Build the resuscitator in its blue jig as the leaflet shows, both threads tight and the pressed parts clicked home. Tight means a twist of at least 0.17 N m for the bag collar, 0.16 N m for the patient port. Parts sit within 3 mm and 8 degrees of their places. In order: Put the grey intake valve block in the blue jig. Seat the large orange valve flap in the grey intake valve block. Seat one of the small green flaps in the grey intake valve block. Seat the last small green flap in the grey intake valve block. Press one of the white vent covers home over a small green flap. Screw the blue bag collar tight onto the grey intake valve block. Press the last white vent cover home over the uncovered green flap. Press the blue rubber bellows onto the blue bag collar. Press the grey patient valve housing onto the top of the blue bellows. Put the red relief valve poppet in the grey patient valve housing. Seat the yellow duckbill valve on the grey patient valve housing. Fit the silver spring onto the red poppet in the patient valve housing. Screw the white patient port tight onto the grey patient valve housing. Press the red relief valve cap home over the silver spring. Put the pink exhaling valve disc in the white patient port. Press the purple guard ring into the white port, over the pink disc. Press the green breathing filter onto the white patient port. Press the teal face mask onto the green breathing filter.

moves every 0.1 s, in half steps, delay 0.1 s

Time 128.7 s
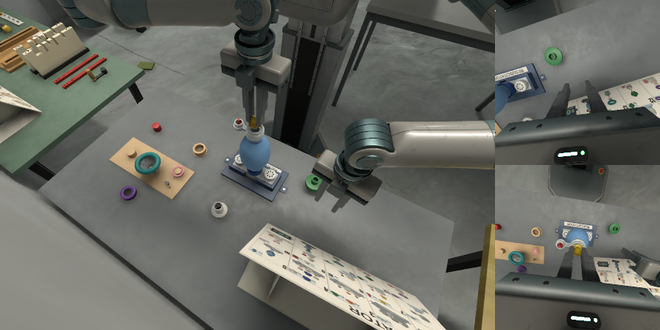C558 R501609349501600500585499447018e422550379 L548650311500600500578500437039e631563307

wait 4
R498498504
hold
hold
hold
R500500502
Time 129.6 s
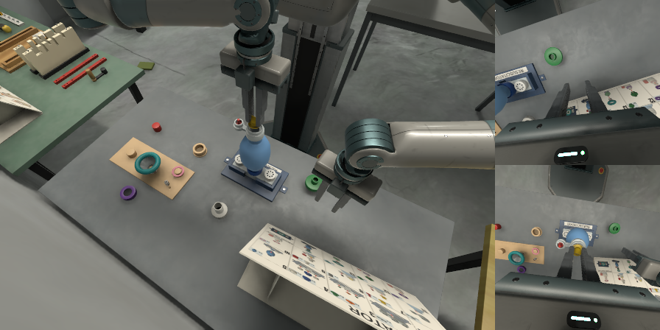C558 R501609349501600500585499447018e421550379 L548650311500600500578500437039e631563307

R500504502500500502500
R500506500
R500508502
R500510502
R500512502
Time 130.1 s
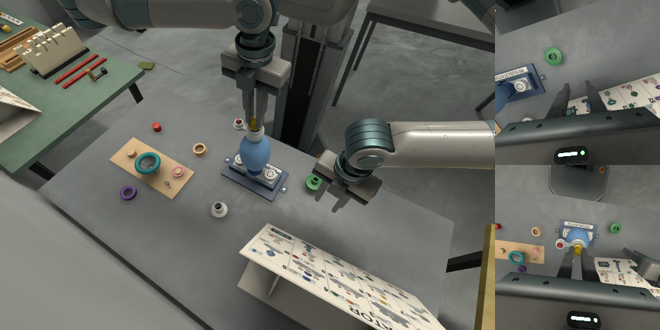C558 R501611348500600500585500447018e422550379 L548650311500600500578500437039e631563307

R500512502
R500510502
R500510504
R500510504
